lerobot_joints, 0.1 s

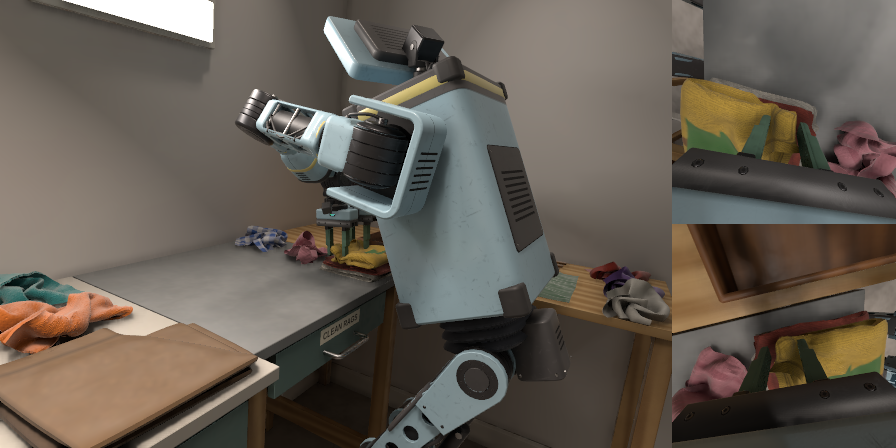R joints 97 52 -88 130 81 -89 -15, 344 -203 880, -11 -1 -99, -99 -5 11, 38. L joints 126 -5 -116 100 106 -61 10, 338 -80 880, -11 0 -99, 99 6 -11, 38. Torso joints 435. Base. Camera -325 909 1192, 55 -81 -19, -82 -57 7
{"right_j1.pos": 97.0, "right_j2.pos": 52.0, "right_j3.pos": -88.3, "right_j4.pos": 129.9, "right_j5.pos": 81.0, "right_j6.pos": -89.5, "right_j7.pos": -15.2, "right_grip.pos": 34, "left_j1.pos": 125.6, "left_j2.pos": -5.0, "left_j3.pos": -115.6, "left_j4.pos": 99.8, "left_j5.pos": 105.7, "left_j6.pos": -60.9, "left_j7.pos": 10.1, "left_grip.pos": 34, "t1.pos": 435.0, "forward.pos": 0.0, "left.pos": 0.0, "turn_left.pos": 0.0}

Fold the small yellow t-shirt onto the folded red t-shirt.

{"right_j1.pos": 97.0, "right_j2.pos": 51.9, "right_j3.pos": -88.3, "right_j4.pos": 129.9, "right_j5.pos": 81.2, "right_j6.pos": -89.7, "right_j7.pos": -14.8, "right_grip.pos": 32, "left_j1.pos": 125.7, "left_j2.pos": -5.0, "left_j3.pos": -115.5, "left_j4.pos": 100.1, "left_j5.pos": 105.5, "left_j6.pos": -60.9, "left_j7.pos": 10.0, "left_grip.pos": 32, "t1.pos": 435.0, "forward.pos": 0.0, "left.pos": 0.1, "turn_left.pos": 0.0}
